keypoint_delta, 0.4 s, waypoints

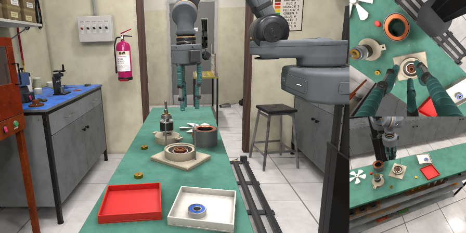R 39 195 940, 1 100 0, 99 -1 -15, 45. Base. Camera 1232, -1 24 97, 100 3 0

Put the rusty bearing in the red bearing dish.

R470541454495500499504500500 B500499500
